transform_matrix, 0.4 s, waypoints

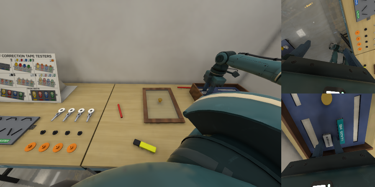R 202 -660 71, 0 0 -100, -77 64 0, 31. L 425 445 287, 0 0 -100, 22 -98 0, 110. Base. Head -38 39. Camera 96 -53 435, 61 -48 -64, -62 -78 0
right matrix: -0.642 -0.766 -0.003 0.202 -0.766 0.642 -0.004 -0.660 0.005 0.000 -1.000 0.071; gripper: 0.031
left matrix: 0.976 0.216 -0.004 0.425 0.216 -0.976 0.001 0.445 -0.003 -0.002 -1.000 0.287; gripper: 0.110
base: 0.000 0.000 0.000
head: -0.668 0.689

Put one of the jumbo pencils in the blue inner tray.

right matrix: -0.636 -0.772 -0.003 0.205 -0.772 0.636 -0.004 -0.655 0.005 0.000 -1.000 0.094; gripper: 0.038
left matrix: 0.977 0.215 -0.004 0.425 0.215 -0.977 0.002 0.445 -0.004 -0.002 -1.000 0.286
head: -0.670 0.689
